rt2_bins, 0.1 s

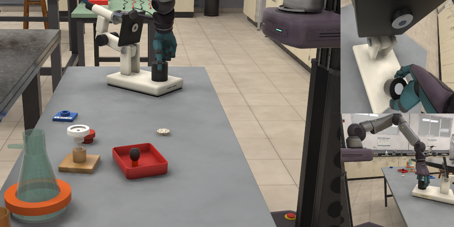R 440 -247 80, 9 29 -95, -27 -91 -30, 56, tips 10 11 124, 26 81 125, 7 83 125, -10 43 56, -22 42 51. Camera 786 1499 529, -20 -92 -33, -98 21 1

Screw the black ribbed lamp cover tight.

0 128 128 128 128 128 128 49 129 118 128 128 137 128 128 137 128 128 128 130 128 127 129
